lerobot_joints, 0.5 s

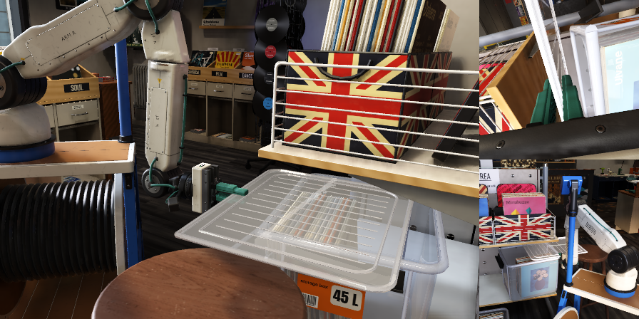R joints -69 57 128 18 -94 91, 519 503 393, 64 77 0, 0 0 -100, 10. Camera 1333 303 726, -93 22 -28, 22 97 2
{"j1.pos": -68.6, "j2.pos": 56.8, "j3.pos": 128.0, "j4.pos": 18.4, "j5.pos": -94.5, "j6.pos": 91.3, "grip.pos": 9}

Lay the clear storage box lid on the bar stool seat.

{"j1.pos": -52.9, "j2.pos": 58.1, "j3.pos": 133.6, "j4.pos": 5.7, "j5.pos": -102.5, "j6.pos": 91.2, "grip.pos": 0}
